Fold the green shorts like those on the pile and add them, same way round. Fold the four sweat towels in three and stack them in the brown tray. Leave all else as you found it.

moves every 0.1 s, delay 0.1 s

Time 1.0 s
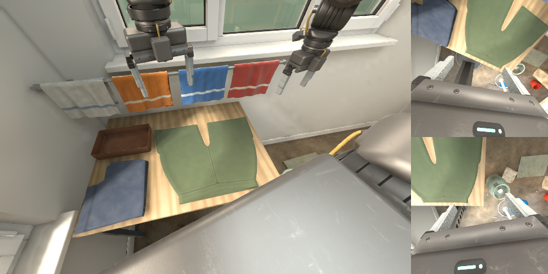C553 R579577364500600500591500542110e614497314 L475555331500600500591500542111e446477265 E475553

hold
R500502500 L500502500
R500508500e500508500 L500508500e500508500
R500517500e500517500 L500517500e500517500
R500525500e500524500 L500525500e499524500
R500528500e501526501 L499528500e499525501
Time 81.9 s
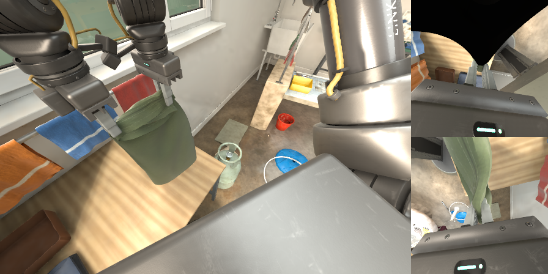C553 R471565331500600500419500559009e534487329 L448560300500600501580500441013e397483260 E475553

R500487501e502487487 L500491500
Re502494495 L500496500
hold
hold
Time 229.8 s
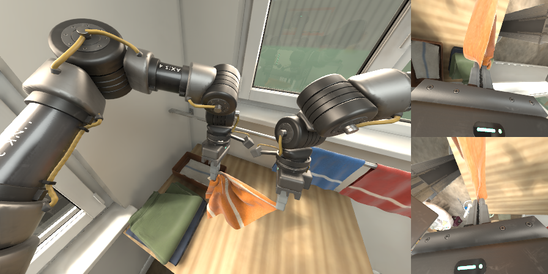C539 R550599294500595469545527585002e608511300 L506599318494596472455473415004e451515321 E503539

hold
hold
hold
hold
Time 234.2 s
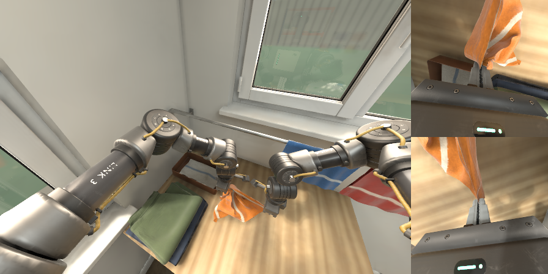C539 R569663322511598514547483587002e611559313 L525663345510599514454517413004e466560327 E503539

R506524513503500501500 L507524514503500500500e507530493
R505524510503500501500 L505524510503500501500e508530492
R503523505501500502500 L503523505501500501500e508529493
R499523498498500502500 L500523498499499502500e506527492
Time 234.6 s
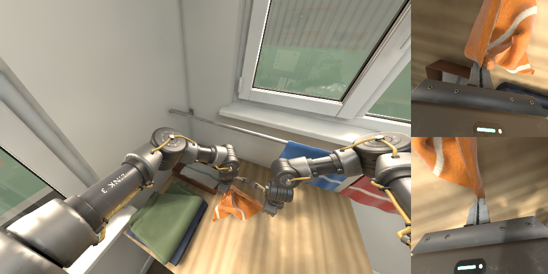C539 R572674327510598517546480586002e613567311 L527673350510598517454519413004e469573325 E503539

R496522493496500503500 L496522493496499502500
R493521489495500503500 L494521489495500503500
R492518487496500503500 L492519487495500503500
R493515486496500502500 L493515486497500502500
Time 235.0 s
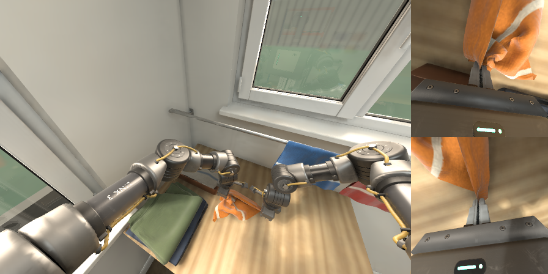C539 R570682324506599512547487587002e614573310 L526682347506599512454513412004e472581322 E503539

R495509490 L494510489498500501500
hold
hold
hold
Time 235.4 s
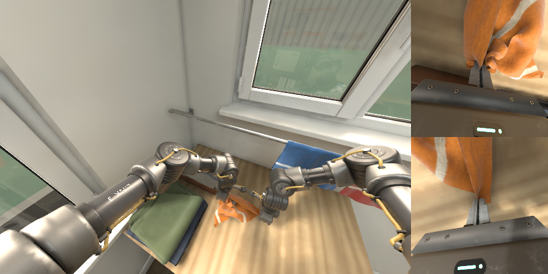C539 R568685321505599509547490588002e613577310 L524684345505599510454511412004e471584322 E503539

hold
hold
R500500500
R501500501
hold
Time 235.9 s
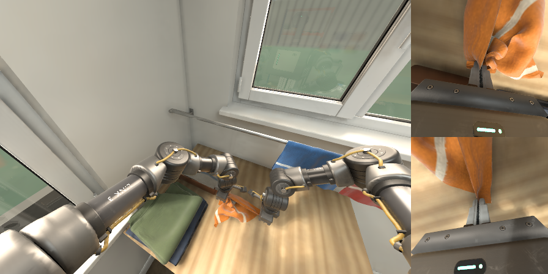C539 R568685321505599509547490588002e613577310 L524684345505599510454511412004e471584322 E503539

hold
hold
L499504500499500501517
L499505499499500501537
L499504499
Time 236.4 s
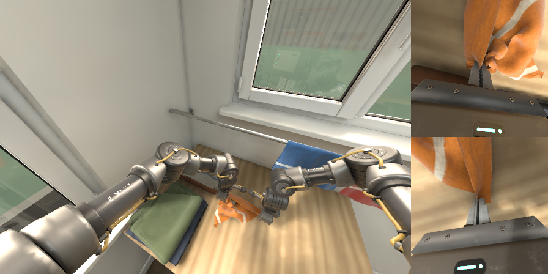C539 R569685321505599509547490588002e613577310 L524684345505599510454511412004e471584321 E503539

R500501500 L499502500499501501540
L500496501500501500528
L499492500500500500516
L499482502
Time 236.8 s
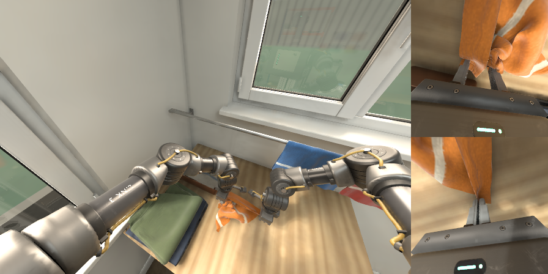C539 R569685321505599509547490588002e613577309 L524685344504600509453510412050e472584321 E503539

L499471505
L499464509
L500464510
L500477507
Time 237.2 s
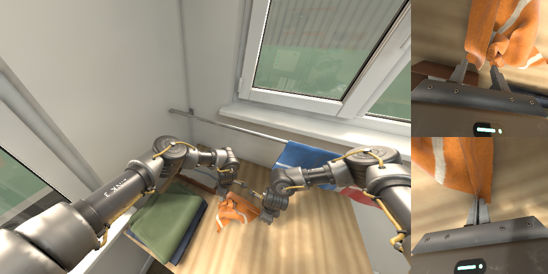C539 R569685321505599509547490588002e613577309 L524676346504599509453510412053e469578324 E503539

L500490502
hold
L500500500
hold
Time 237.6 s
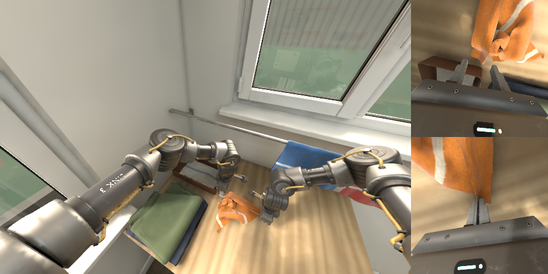C539 R569685321505599509547490588002e613577310 L524670348504600509453510412053e469574325 E503539

L501509504499500500490
L503524510496500502500
L505534514495500502487
L505531512496500502500
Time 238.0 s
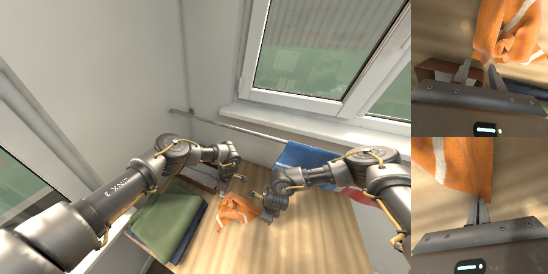C539 R569685321505599509547490588002e613577310 L525675350503600505453506412039e472577323 E503539

L502518507
hold
hold
hold
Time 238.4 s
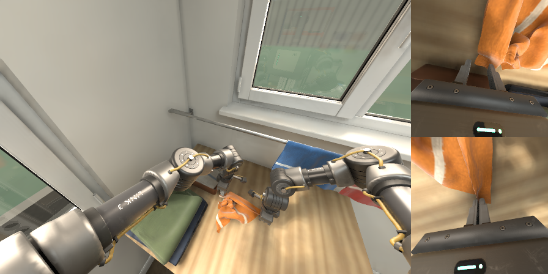C539 R569685321505599509547490588002e613577310 L525682353502600503453503412039e482584315 E503539

hold
hold
hold
hold
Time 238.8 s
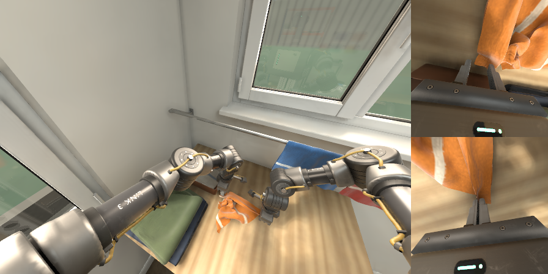C539 R569685321505599509547490588002e613577309 L525682353502600503453504412039e482584315 E503539

L499501499
L499502499
L500503499
L500503500
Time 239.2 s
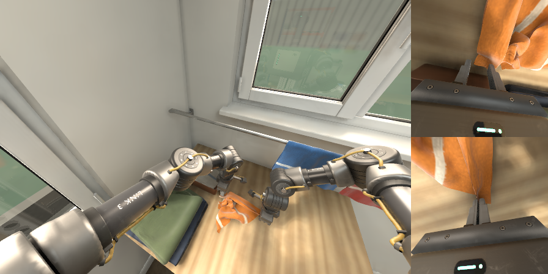C539 R569685321505599509547490588002e613577310 L525682352502600503453504412039e482584315 E503539

L500503500
L499502500500500499493
hold
L499500500500500500500
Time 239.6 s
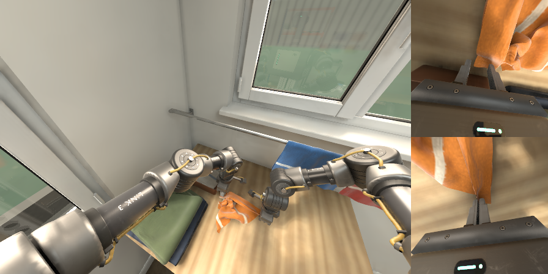C539 R569685321505599509547490588002e613577310 L525683352502600503453504412039e482585315 E503539

hold
hold
hold
hold
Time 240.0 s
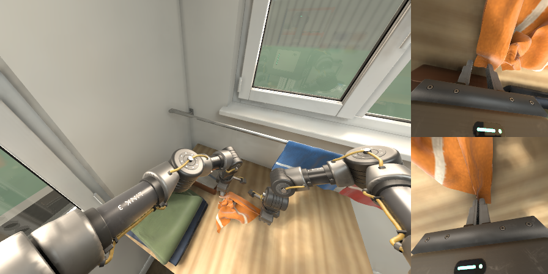C539 R569685321505599509547490588002e613577310 L525683352502600503453504412032e482585315 E503539

hold
hold
hold
R499500501500499500500 L499500501 B500500499
R498500501 L498500501500499500500 B500500496
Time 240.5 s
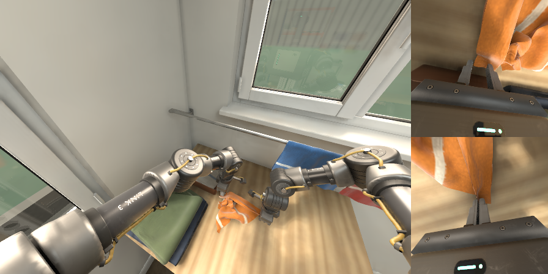C539 R569685321505599509547490588002e613577310 L525683352502600503453504412032e482585315 E503539

R497499502 L497500501 B500500493
R497499502500499500500 L497500501 B500500490
R496500503 L495500501500499500500 B500500487
R494500504500498500500 L492500502500498500500 B500500484
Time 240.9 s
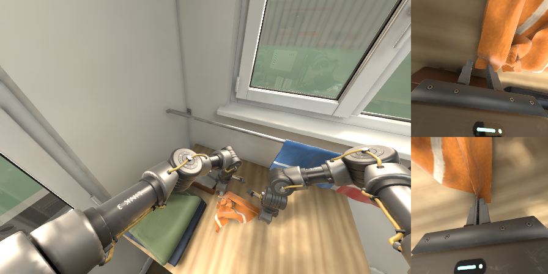C539 R567685322505599509546490588002e612577310 L524683353502600503454504411032e480585316 E503539

R491500505500498500500 L489500502500497500500 B500500482
R489500506500497500500 L486500502500497500500 B500500480
R487500507500497500500 L483500502500497500500 B500500479
R486500508500496500500 L481500502500497500500 B500500477
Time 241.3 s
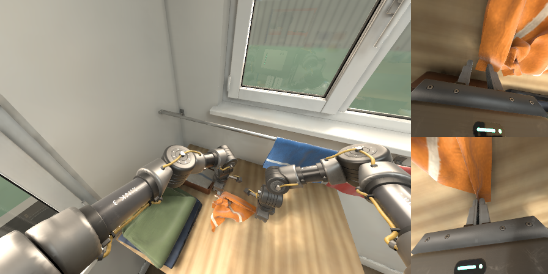C539 R564685324505599509543490590002e608577313 L519683354502600503457504410032e475585318 E503539

R484500509500496500500 L480500502500496500500 B500500476
R483500509500496500500 L479500502500495500500 B500500475
R482499510500495500500e482498509 L477500502499495500500 B500500476
R481499510500495500500e481498509 L476500502499495500500 B500500476
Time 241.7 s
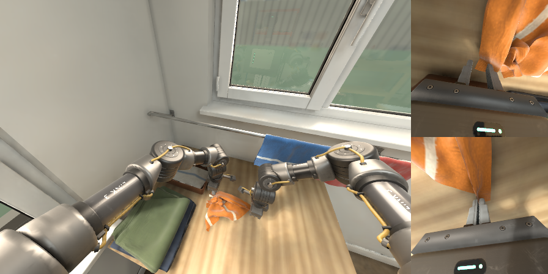C539 R558685328504599509538490592002e603578315 L511683355502600504463504407032e466584323 E503539

R480499510500495500500e481499508 L476499502500495500500 B500500477
R480500509500495500500e482500507 L477499501500495500500 B500500478
R482500509501495500500 L478500500500496500500 B500500479
R482500508501495500500 L478501500500496500500 B500500480
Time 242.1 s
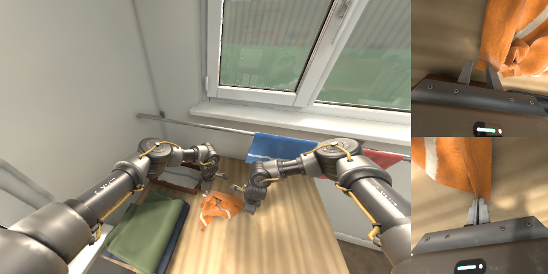C539 R550685332503599509531490594002e595577318 L502683355501600503469503405032e456583326 E503539

R483499507500496500500 L480500500500496500500 B500500483
R483500506500496500500 L481499500500496500500 B500500486
R485500506500497500500 L483500499500496500500 B500500488
R487500505500497500500 L484500499500497500500 B500500491
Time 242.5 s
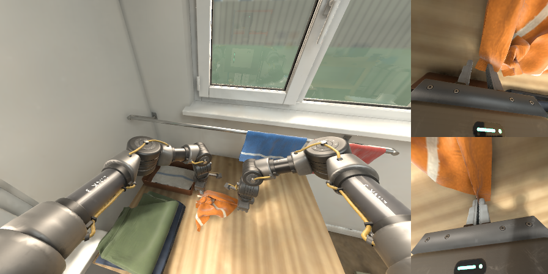C539 R544685334503599510526489596002e589578320 L494683355501600503474504404032e447583328 E503539

R490500504 L487500499500498500500 B500500494
R491500502500498500500 L490500499500498500500 B500500497
R493500502500498500500 L492500500500498500500
R494500502 L494500499
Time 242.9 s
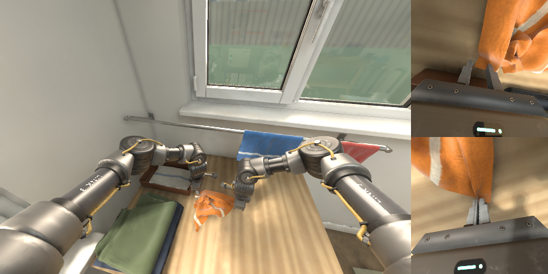C539 R540685336503599510523490597002e586578321 L490683355501600504477504403032e442583329 E503539

R496500501 L495500500499499500500
L497500500
R499499500
hold
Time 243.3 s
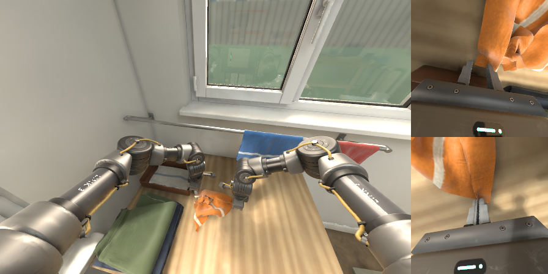C539 R538685336502599510522490597002e584578321 L488683355501600503478503402032e440583329 E503539

hold
R500500500
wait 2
L501502501499500500507
L501504503499500501500
L501507503
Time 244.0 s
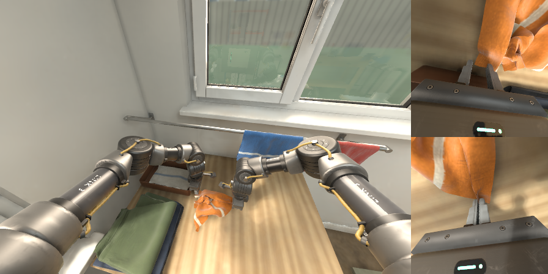C539 R538685336502599510522490597002e584578321 L488684355501600502478502402032e441584329 E503539

L500508502
L500506501
hold
hold
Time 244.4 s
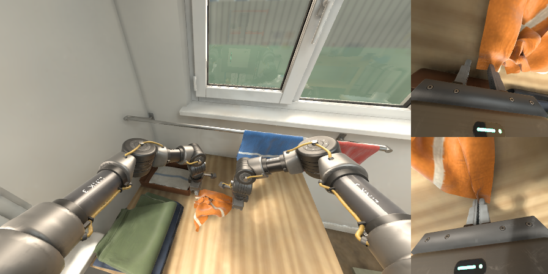C539 R538685336502599510522490597002e584578321 L488686356500600502478502402039e443585328 E503539

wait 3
L500501500
L500502500
hold
L500502500
hold
L500503500
L500503500500500500493
hold
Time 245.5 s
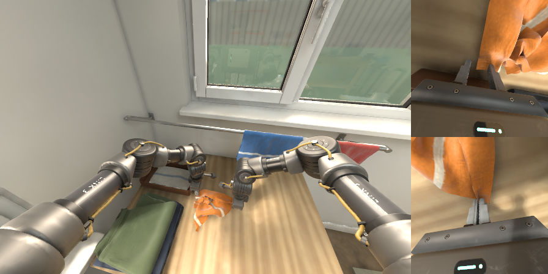C539 R538685336502599510522490597002e584578321 L488686356500600502478502402039e444586328 E503539

L500502501500500500487
L500502502
hold
L500503501
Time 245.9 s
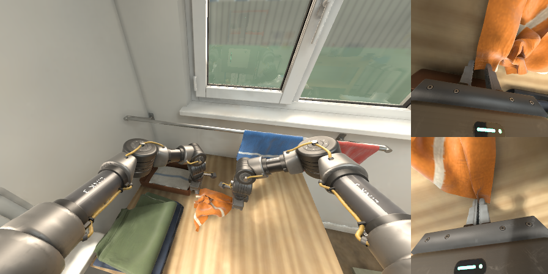C539 R538685336502599510522490597002e584578321 L488686357500600501478501402026e444586328 E503539

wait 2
L500503501501500500493
hold
L500503502501500500490
L500503502500500500490
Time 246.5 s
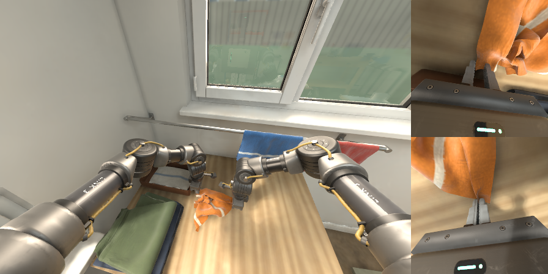C539 R538685336502599510522490597002e584578321 L489686357500600502478502402017e444586328 E503539

L500502502500500500492
L500502501500500500497
L500503502
L500503502501500500495
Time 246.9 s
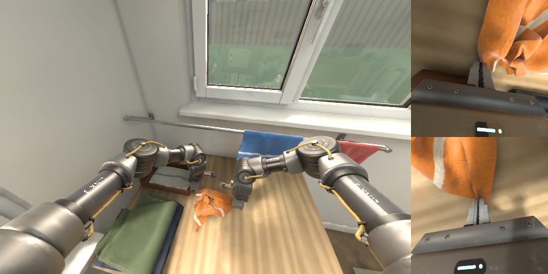C539 R538685336502599510522490597002e584578321 L489686357501600501478501402007e444586328 E503539

hold
hold
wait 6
R501494500 L500494498501499500500
R501488499499500500500 L501485496503499500500
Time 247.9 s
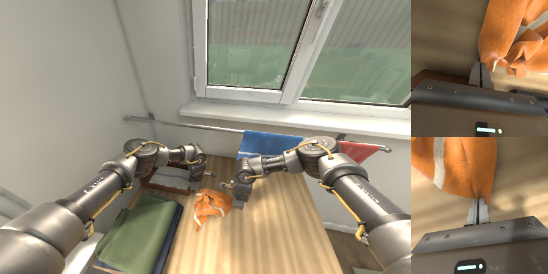C539 R538685336502599510522490597002e584578321 L489686358501600502478502402003e444586328 E503539

R501484498499499500500 L501478494504500500500
R501483497499499500500 L502475493504500499500
R501482496 L501474492503500499500
R501481496499500500500 L501473492
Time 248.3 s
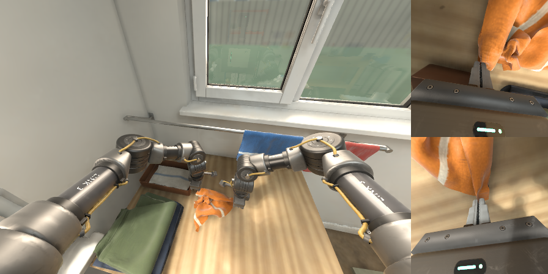C539 R539680336502600509521490597002e586574321 L489679356501600506479506403003e439581330 E503539

R502480496498500500500 L500473492
R502479496 L500473491499500501500
R502477496 L500471490
R501477495499500500500e504481501 L499470490e497478504
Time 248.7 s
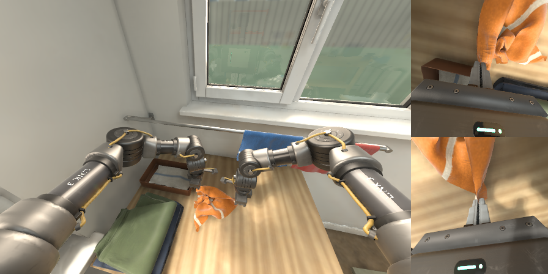C539 R540672334502600508522492597002e588569322 L489669352502600508479508403003e435575331 E503539

R501476495e504480501 L499470490499500500500e497471504
R501475494498500501500e505480500 L499470490498500500500e497468503
R500474494 L499469489e499466503
R501474494e504488500 L499469488e499466501
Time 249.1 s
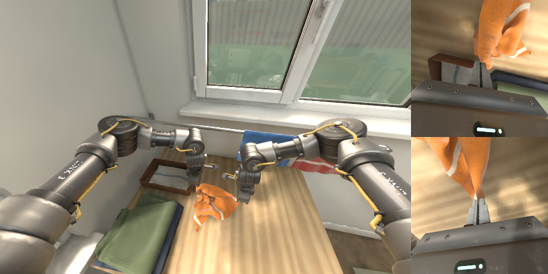C539 R540663332502600506522493597002e590562322 L489657348501600506479507403003e434565333 E503539

R500474492498500499500e503495500 L499469487498500500500e498467500
R500472491497500499500e500477500 L498468486496500500500e499466498
R500472490496500499500 L498468486496500500500e496468498
R499471490496500499500 L498469485496500500500e497469497
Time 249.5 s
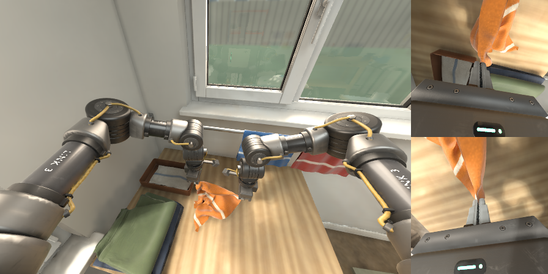C539 R540652329502600504522496598002e592556321 L488645344501600504479504402003e433551333 E503539

R498470488495500499500 L498468485496500500500e498465495
R499471488495500499500 L498469484496500500500
R499471487496500499500e497469496 L498469484496500500500
R498470487496500499500e495464495 L498469484496500500500
